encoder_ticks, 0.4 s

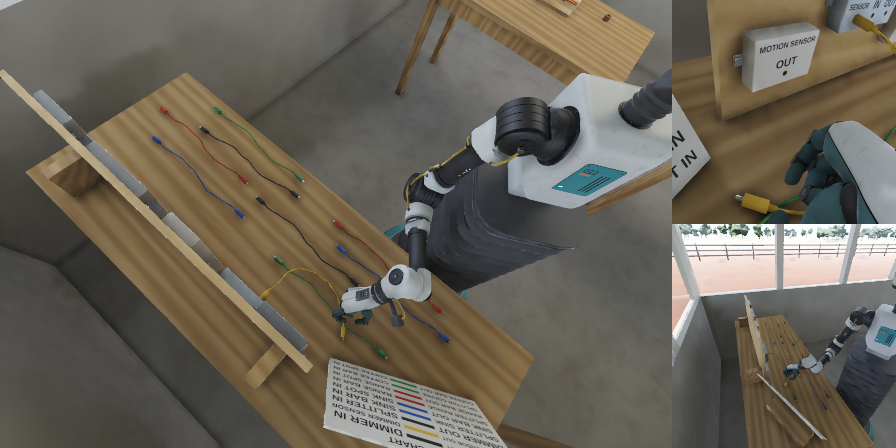R joints -3 17 101 -21 -74 100, 431 -416 59, 43 5 -90, 9 -100 -1, 12, tips 18 28 106, 17 67 107, 6 43 74, -10 41 66, -21 39 59. Torso joints 427. Base. Camera 545 -540 1009, -39 2 -92, -20 97 11
2011,2242,3201,1815,1204,3185,12,18,28,106,17,67,107,6,43,74,-10,41,66,-21,39,59,427,0,0,2048

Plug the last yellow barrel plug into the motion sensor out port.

2017,2241,3169,1809,1236,3186,13,17,27,106,17,67,107,6,43,74,-10,41,65,-21,39,59,427,0,0,2048
